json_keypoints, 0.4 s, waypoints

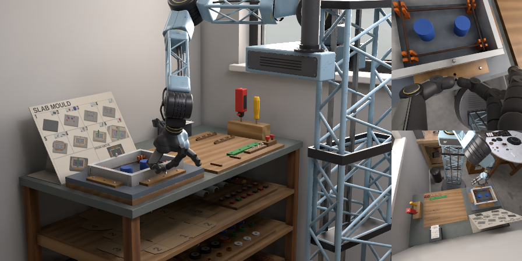R 396 386 938, 45 -15 -88, -7 -99 13, 3, tips 0 -16 158, 30 116 164, 0 10 160, -30 115 164. Base. Camera -1216 1608 1543, 75 -63 -23, -64 -76 -1
{"arm": {"points": [342.0, 404.1, 1043.7, 397.2, 397.2, 936.8, 395.5, 374.4, 939.8], "thumb": [0.0, -16.1, 157.9], "index": [30.3, 115.7, 164.3], "middle": [0.0, 10.3, 160.1], "ring": [-30.3, 115.4, 164.2]}, "base": [0.0, 0.0, 0.000]}

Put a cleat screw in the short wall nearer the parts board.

{"arm": {"points": [371.1, 402.0, 1051.3, 406.1, 395.8, 936.2, 405.0, 375.4, 938.8], "thumb": [0.0, -14.6, 157.2], "index": [30.3, 115.9, 164.1], "middle": [0.0, 8.3, 159.0], "ring": [-30.3, 115.0, 164.5]}}
